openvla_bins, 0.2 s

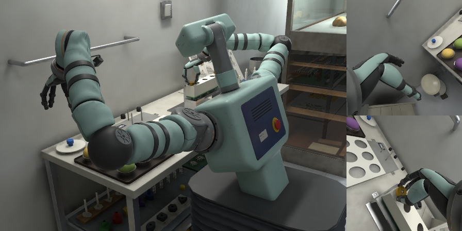R 80 -148 1551, 3 93 36, -95 -8 29, 17, tips 8 21 104, 22 50 105, 1 53 105. L -309 -22 962, 4 93 36, 85 16 -50, 81, tips 13 10 103, 18 -89 104, 3 -90 105. Base. Camera 592, -4 -93 -37

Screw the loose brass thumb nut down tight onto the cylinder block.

129 128 127 129 164 142 11 129 128 128 128 127 127 128 128 128 128 128 128 128 128 128 255 128 128 128 128 128 128 128 128 128 128 128 128
